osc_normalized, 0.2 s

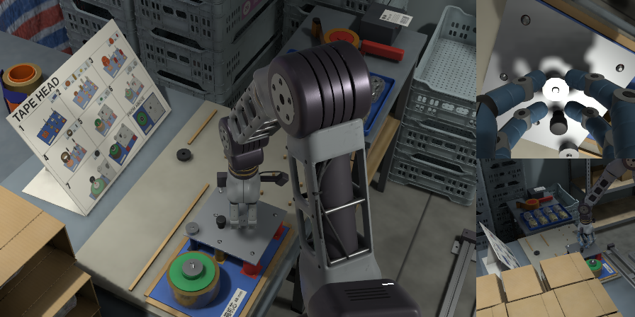R 613 -257 120, 1 -1 -100, -46 89 -1, 17, tips 18 -16 147, 18 17 146, -18 17 146, -18 -17 146. Base. Camera 232 489 1169, 32 -61 -72, -89 -46 0

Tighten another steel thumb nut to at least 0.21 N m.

[0.000, 0.001, -0.048, -0.001, 0.002, 0.071, 0.72, 0.000, 0.000, 0.000, 0.000, 0.000, 0.000, 0.000, 0.000, 0.000, 0.000, 0.000, 0.000, 0.000, 0.000, 0.000]
